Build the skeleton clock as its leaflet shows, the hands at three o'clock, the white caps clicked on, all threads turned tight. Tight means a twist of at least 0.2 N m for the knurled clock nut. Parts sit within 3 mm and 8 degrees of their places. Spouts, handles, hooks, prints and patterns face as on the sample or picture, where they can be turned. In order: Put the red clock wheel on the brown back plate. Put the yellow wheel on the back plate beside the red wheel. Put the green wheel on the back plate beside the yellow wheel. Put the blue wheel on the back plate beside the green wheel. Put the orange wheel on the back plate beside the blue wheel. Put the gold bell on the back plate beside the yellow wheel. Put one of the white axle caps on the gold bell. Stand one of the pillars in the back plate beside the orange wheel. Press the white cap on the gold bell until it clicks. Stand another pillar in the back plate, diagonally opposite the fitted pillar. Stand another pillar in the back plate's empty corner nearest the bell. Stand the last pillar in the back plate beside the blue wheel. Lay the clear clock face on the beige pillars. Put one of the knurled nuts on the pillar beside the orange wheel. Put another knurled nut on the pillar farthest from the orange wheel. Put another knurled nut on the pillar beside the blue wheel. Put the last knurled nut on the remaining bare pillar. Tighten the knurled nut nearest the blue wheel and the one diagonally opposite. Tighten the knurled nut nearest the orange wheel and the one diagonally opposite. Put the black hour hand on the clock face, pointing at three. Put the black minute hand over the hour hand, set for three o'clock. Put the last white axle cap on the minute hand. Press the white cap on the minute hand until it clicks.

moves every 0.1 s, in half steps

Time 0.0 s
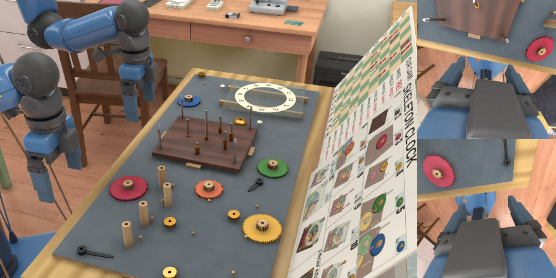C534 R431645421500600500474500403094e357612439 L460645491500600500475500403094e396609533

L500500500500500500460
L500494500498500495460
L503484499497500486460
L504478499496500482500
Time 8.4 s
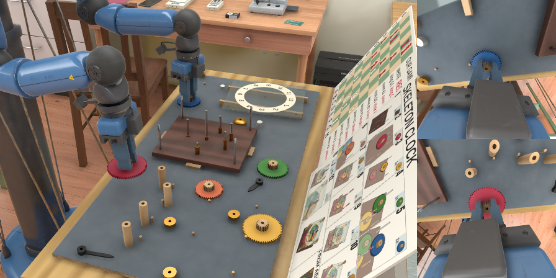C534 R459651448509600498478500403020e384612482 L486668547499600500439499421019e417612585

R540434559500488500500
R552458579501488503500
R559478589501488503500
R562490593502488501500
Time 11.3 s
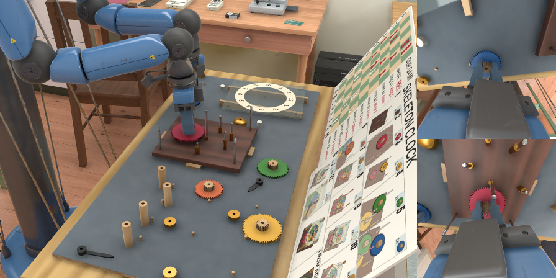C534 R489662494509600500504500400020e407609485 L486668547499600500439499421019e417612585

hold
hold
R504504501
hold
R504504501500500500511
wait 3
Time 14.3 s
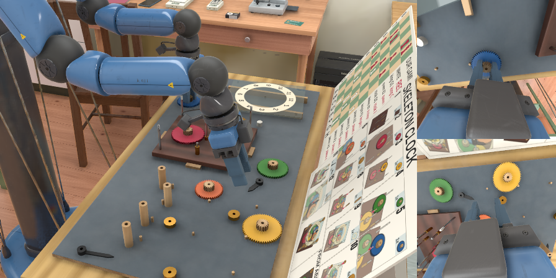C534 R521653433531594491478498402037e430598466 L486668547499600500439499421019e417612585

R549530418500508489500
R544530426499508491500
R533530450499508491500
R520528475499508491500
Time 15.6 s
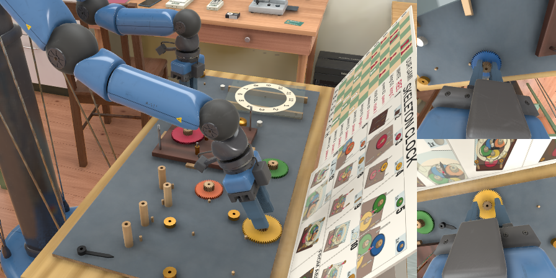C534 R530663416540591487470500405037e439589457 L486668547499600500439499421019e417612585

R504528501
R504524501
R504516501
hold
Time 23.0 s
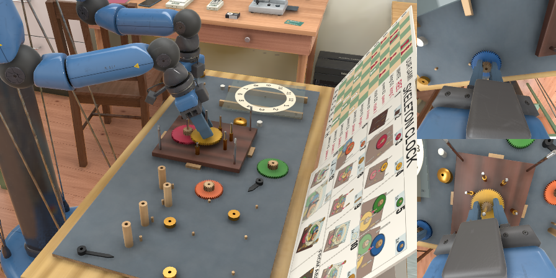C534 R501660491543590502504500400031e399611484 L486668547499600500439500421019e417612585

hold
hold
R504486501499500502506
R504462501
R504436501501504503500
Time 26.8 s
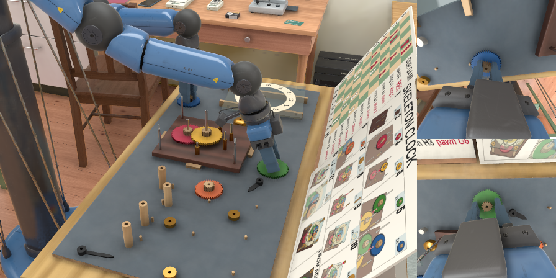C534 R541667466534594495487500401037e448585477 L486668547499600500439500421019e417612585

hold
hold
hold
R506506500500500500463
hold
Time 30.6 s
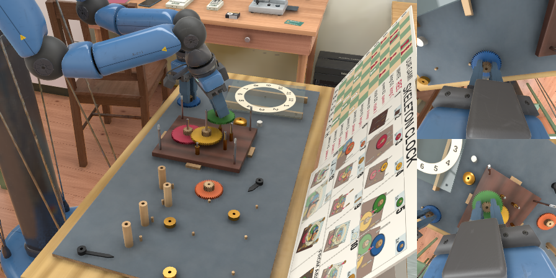C534 R510651499532594513537500407020e415607485 L486668547499600500439500421019e417612585

R504524501
R504544501
R504544501
R504530501
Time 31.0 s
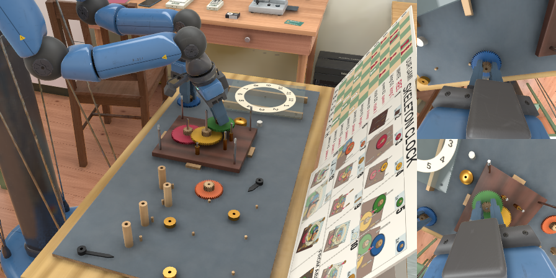C534 R510657499532594513537500407020e414607485 L486668547499600500439500421019e417612585

R504518501
hold
hold
R504504501
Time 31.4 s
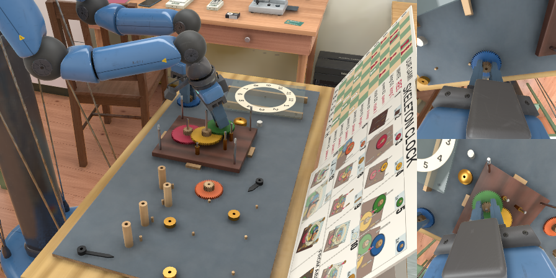C534 R510659499532594513537500407020e414607485 L486668547499600500439499421019e417612585

hold
hold
hold
R504504501500500500511
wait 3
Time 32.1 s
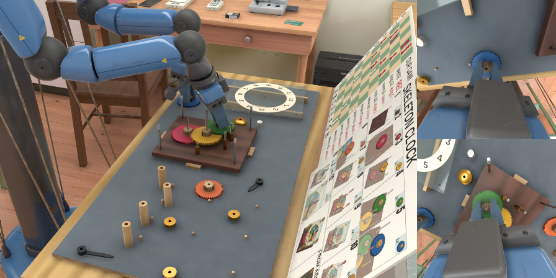C534 R510659499532594513537500407028e414607485 L486668547499600500439500421019e417612585

hold
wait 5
R502502501
hold
hold
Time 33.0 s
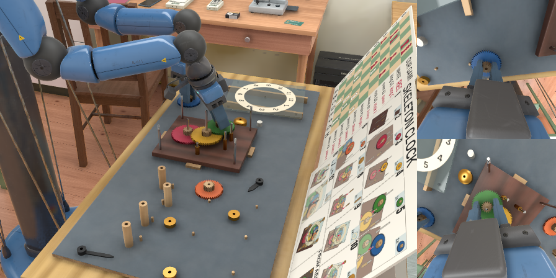C534 R510658499532594513537500407031e414607485 L486668547499600500439500421019e417612585

R504486501501500503506 L505486498
R502462501501504504500 L509464493
R502436490501510509500 L521450471
R499424474500514513500 L534446448
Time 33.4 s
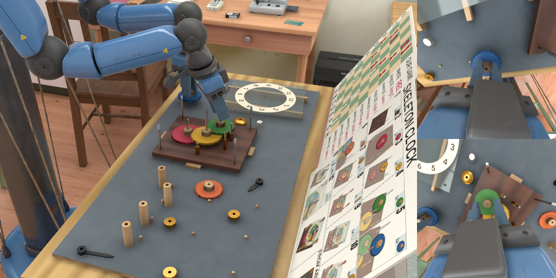C534 R509649498530595513534502406037e416606485 L488661544500600500439500421019e420612583

R496438441499516515500 L543454428
R494462411499518515500 L547466417
R493488395499518515500 L551474412
R493504391499518515500 L551478412
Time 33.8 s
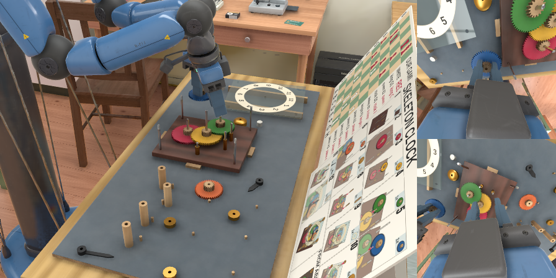C534 R507639480521597509521504402037e420604481 L497652526499600500439500421019e435609572

R490516392499518515500 L548478413
R489524394497518514500 L548478413
R491536401496518511500 L551478412
R492552410496518511500 L550480414
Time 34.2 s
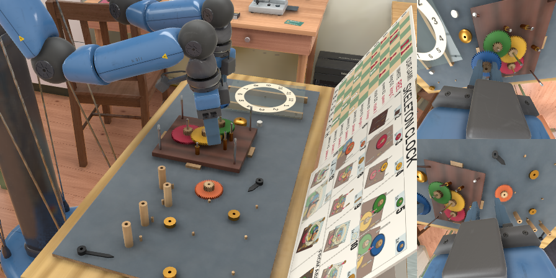C534 R504644457512599506507505400037e423603473 L507646506499600500439500421019e449601558

R495570432495518513500 L548492420
R499582457495518513500 L542506430
R499568480496518511500 L528520457
R499546496494516511500 L512528483
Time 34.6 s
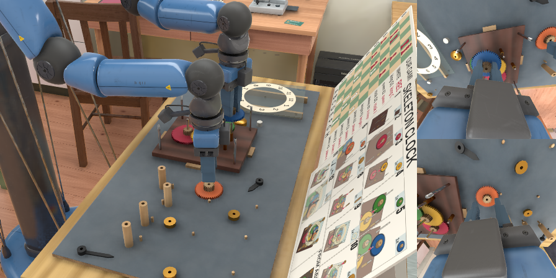C534 R502659446503600502492503400037e426600470 L515646490499600500439500421019e459591546

R501528503495512507500 L504524499
R502516505 L502516505
hold
L502506501
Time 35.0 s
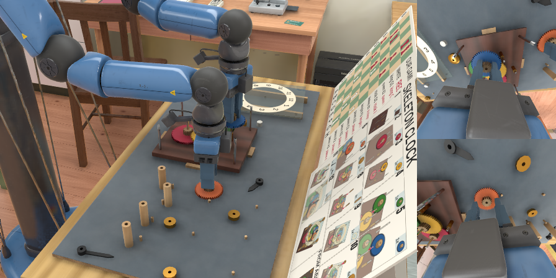C534 R502663446500600500487500401037e428600470 L515649490499600500439499421019e459591546

hold
hold
hold
hold
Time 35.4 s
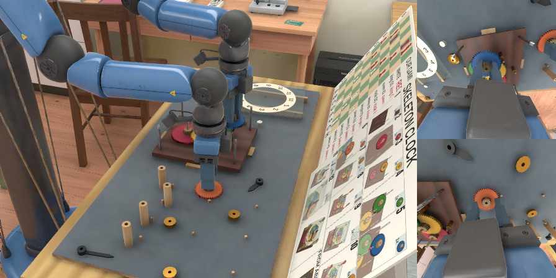C534 R502663446500600500487500401037e428600470 L515650490499600500439499421019e459591546

L501502503
hold
hold
hold
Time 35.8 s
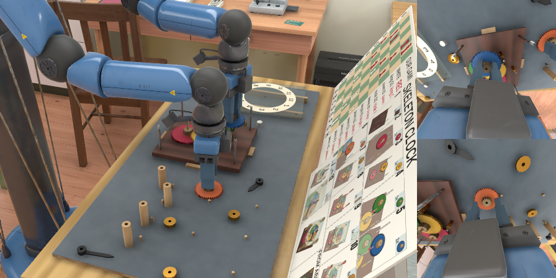C534 R502663446500600500487500401037e428600470 L515649490499600500439499421019e459591546

R502516501 L504512501
R502526501499500502500 L504518501
R504528501 L504514501
R504522501
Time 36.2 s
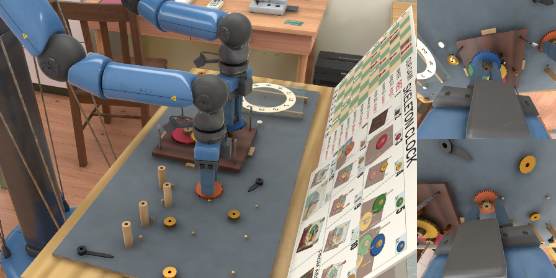C534 R502667446500600500487500401037e428599470 L515652490499600500439499421019e459591546

R502514501 L502506501499500502500
hold
R504504501
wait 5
L500504500
hold
hold
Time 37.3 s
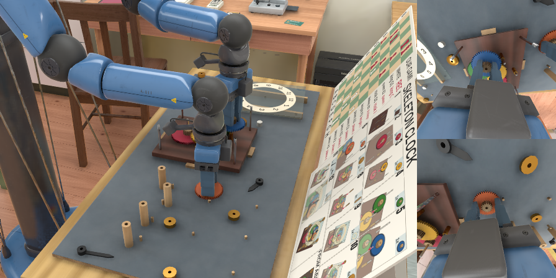C534 R502668446500600500487500401037e429599470 L515652490499600500439499421019e459591546

R502504501500500500463 L500520500
L500536500
L502534501
L502526501
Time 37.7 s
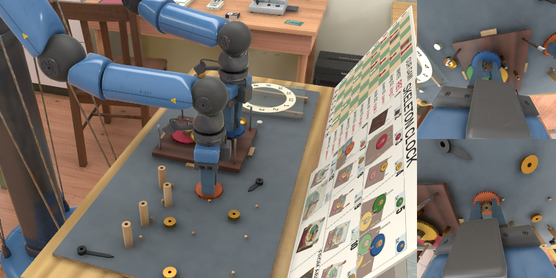C534 R502668446500600500487500401021e428599470 L515657490499600500439499421019e460591546

L502516501
hold
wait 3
L502504501500500500511
hold
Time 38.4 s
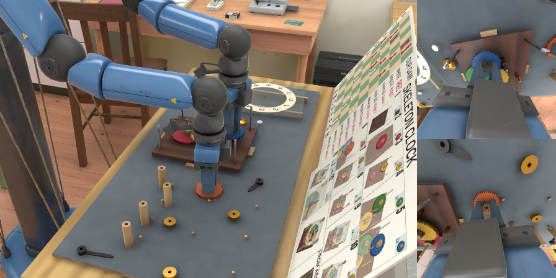C534 R502668446500600500487500401020e428599470 L515658490499600500439499421019e460591546

hold
hold
hold
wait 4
R504484501 L502486501500504500520
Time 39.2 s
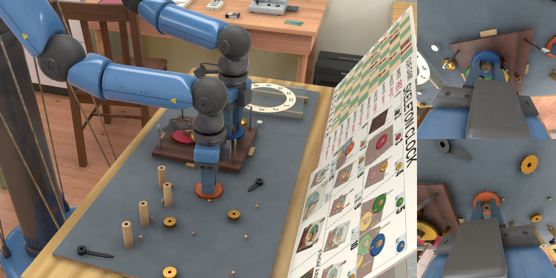C534 R502668446500600500487500401020e428599470 L515658490499600500439499421030e460591546

R504464501 L503466503500510500500
R504440501 L507452517500520500500
R504424506 L511448534500530500500
R508418524 L518460556499534502500
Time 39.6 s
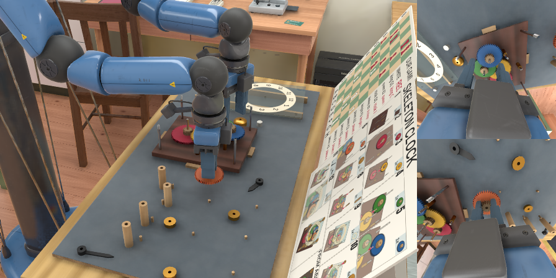C534 R502655446500600500487500401020e428600470 L516648493500600500428499431050e459593548

R513426545 L522478574499536502500
R522448568 L524498581500536500500
R528472587 L522518580500534500500
R528490593 L519542566500534500500
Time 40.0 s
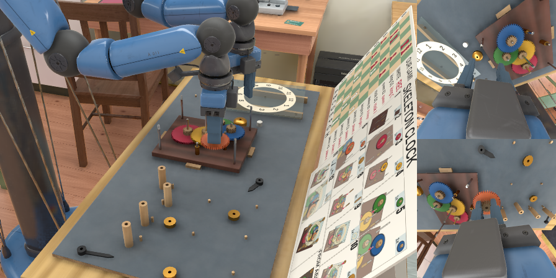C534 R506642460500600500487500401020e431598475 L521646510499600499412499453050e458597557

R528502593 L515562546502536501500
R525518584 L510568525502536501500
R520532567 L507560509501536498500
R514534539 L504546501501536498500
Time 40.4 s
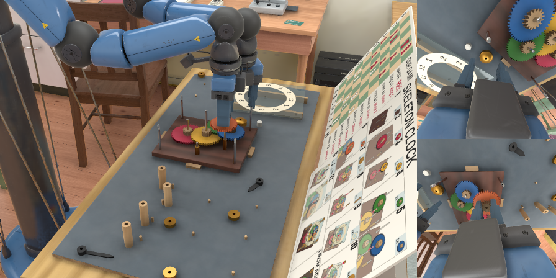C534 R511645478499600500487500401020e434597482 L523659517499600500402499479050e457598560

R507530515 L503532499500532500500
R505524504 L503520499500520500500
R504516501 L502514501500508500500
hold
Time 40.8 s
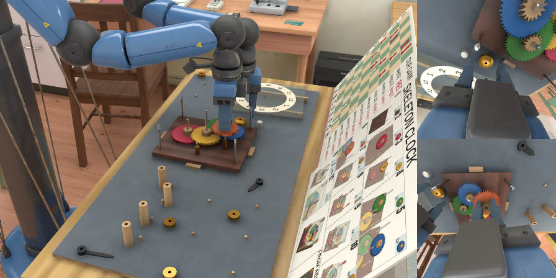C534 R511649480500600500487500401020e434597482 L522663516499600501400499495050e457598560

hold
hold
R504512501 L504518501
R504520501 L504530501
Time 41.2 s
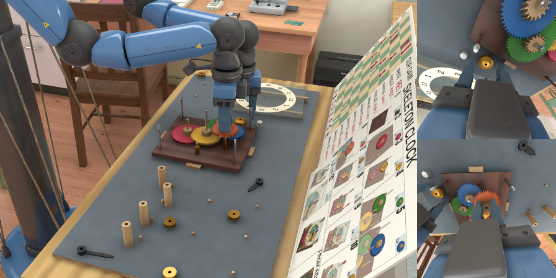C534 R511651480500600500487500401020e434597482 L522666517499600501400499495050e457598560

R504516501 L504530501
L504526501498500499500
L504516501
R504504501 L502508501
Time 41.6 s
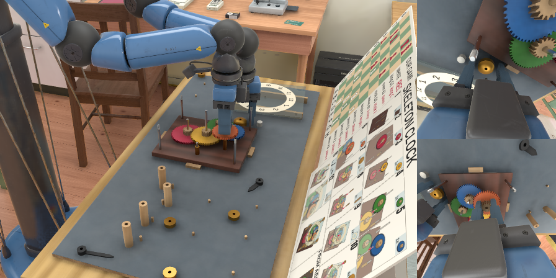C534 R511652480500600500487500401020e434597482 L522670517500600500400500495050e458598560

hold
hold
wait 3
L504506501
hold
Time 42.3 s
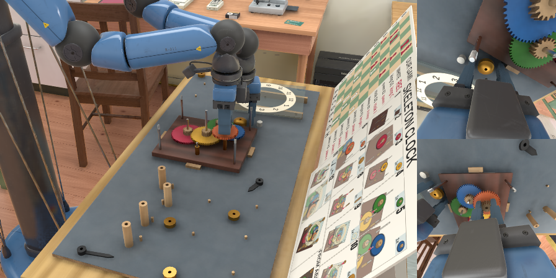C534 R511652480500600500487500401020e434597482 L523670517500600500400500495050e458598560

hold
hold
R504516501 L504504499500500500460
R504528501 L504504499500500500460
R504528501 L504504501500500500460
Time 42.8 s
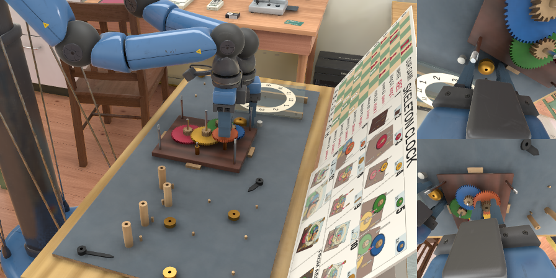C534 R511654480500600500487500401020e434597482 L523670516500600500400500495047e458598560

R504520501 L504504501500500500460
R504512501 L502504501500500500490
L502504501500500500490
L504504501500500500490
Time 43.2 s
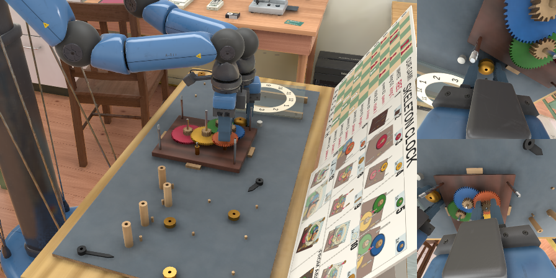C534 R511657480500600500487500401020e434597482 L523670516500600500400500495036e458598560

L504504501
hold
hold
hold
hold
R504504501500500500511
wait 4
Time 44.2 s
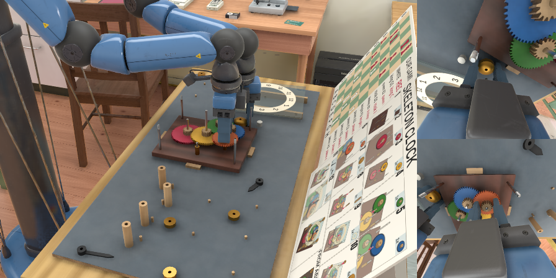C534 R511657480500600500487500401031e434597482 L523670517500600500400500495036e458598560

hold
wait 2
R504486499500502500500 L502486501
R500466494500504500497 L502464501
R485462471500508500500 L502440501
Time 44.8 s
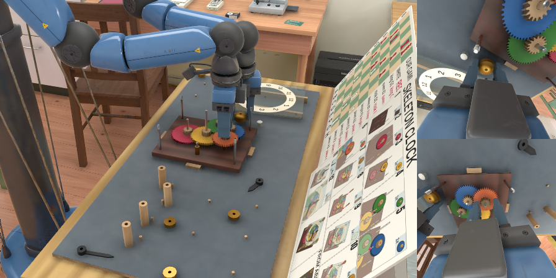C534 R511651479500600500485500401031e434597482 L523664517500600500400500495036e457598560

R467468445499512502500 L499422497
R456484427499514502500 L488420481
R452498417499516502500 L476426460
R448506413500516500500 L465440443
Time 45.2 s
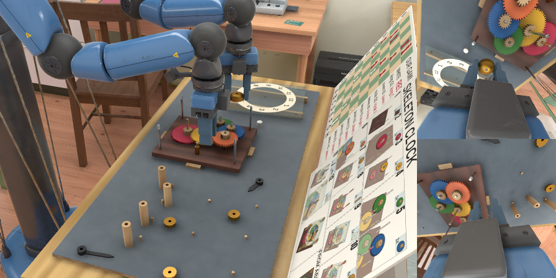C534 R500647462500600500474500403028e426602477 L518646510501600500400501495036e456599559

R450506414500514500500 L458456429
R450506414499514502500 L453472424
R450506416499514502500 L450480420
R450508416499514502500 L448490420499500502500
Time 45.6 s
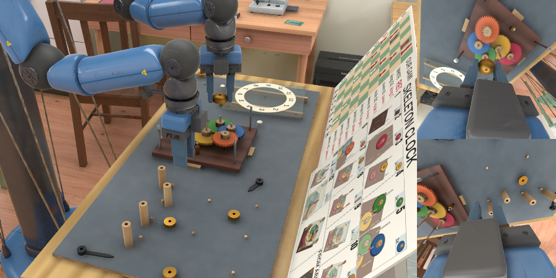C534 R487648443500600501463501407028e417605471 L507639493500600500400500495036e453597551

R450506416497514501500 L448500420
R450506416497514501500 L451518423
R450506414500514500500 L457540431
R450506414500514500500 L474560454
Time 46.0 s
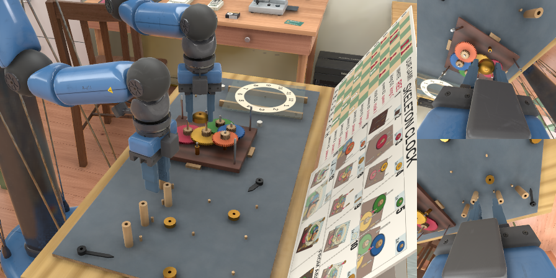C534 R475649423500600501453501412028e411606467 L496644477500600500400500495036e450594542

R450506416497516501500 L488570481
R453506424497516501500 L499558496
R461508433499514502500 L504540501
R474516454499514502500 L503524503
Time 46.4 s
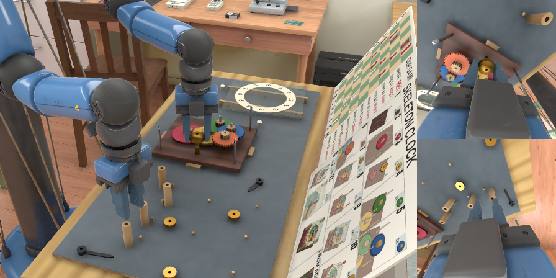C534 R465650407500600501443500418028e408606461 L495655475500600500400500495036e449594541

R487522478498514499500 L503514503
R498518493498508499500
R503512499
hold
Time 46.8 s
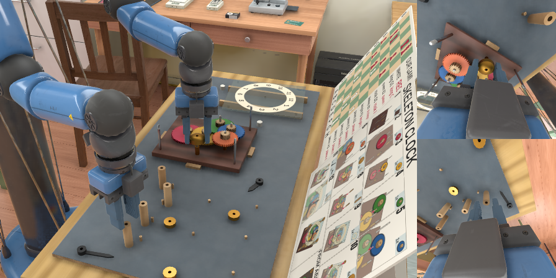C534 R463653405500600500439500421028e408606461 L495656475500600500400500495036e449594541

R503504503
hold
hold
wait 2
R504500501
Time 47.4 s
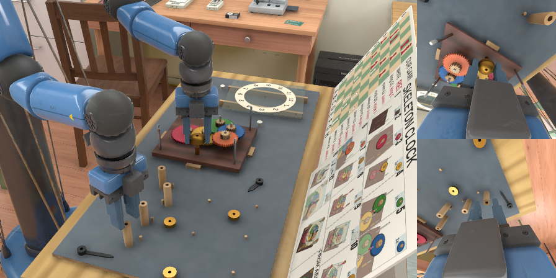C534 R463654405500600500439500420028e407606461 L495656475500600500400500495036e449594541

L501502503
hold
R502502501
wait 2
R501522503 L502514501
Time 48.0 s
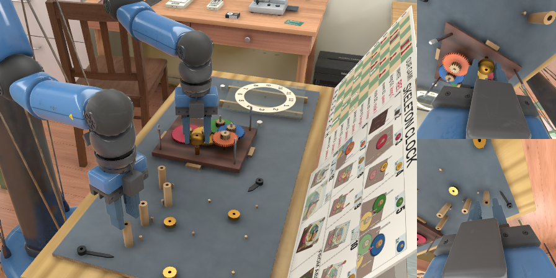C534 R463654405500600500439500420028e407606461 L495656475500600500400500495036e449594541

R503540503 L501524503
R504542501 L503526503
R504534501 L504524501
R502522501 L502516501
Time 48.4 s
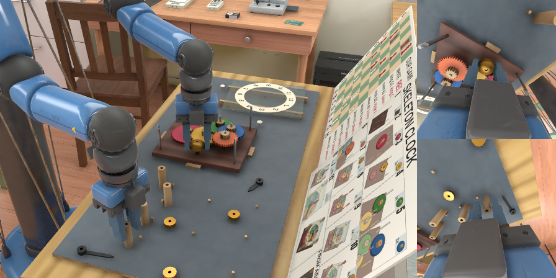C534 R463662405500600500439500420028e407606461 L495661475500600500400500495036e449593541

hold
hold
hold
R503500503500500500472 L503510503
L503518503
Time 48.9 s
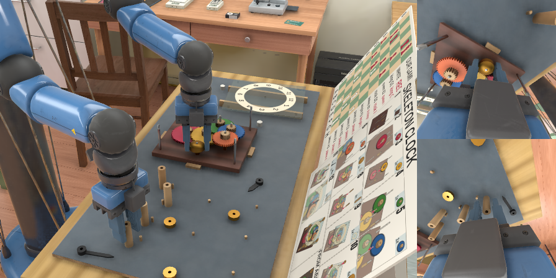C534 R463662405500600500439500420028e407606461 L495662475500600500400500495036e449593541

L501514503
hold
hold
R502502501
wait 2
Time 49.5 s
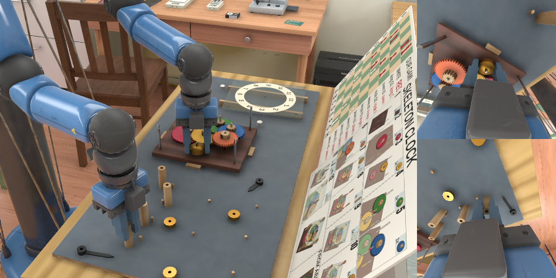C534 R463662405500600500439500420016e407606461 L495663475500600500400500495036e449593541

hold
L503504503500500500510
L503504503500500500507
hold
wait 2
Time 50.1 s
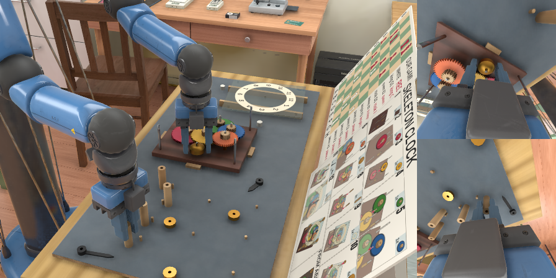C534 R463662405500600500439500420016e407607461 L495663476500600500400500495043e449593541

hold
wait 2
L502482501500500500484
L502458501500498500500
L502432501
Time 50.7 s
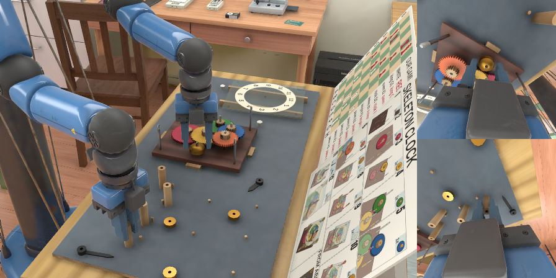C534 R463662405500600500439500420016e407606461 L495658475501600500400500494043e449594542

L507414505497496501500
L524416521497494501500
L544430542497494501500
L564458559497494501500
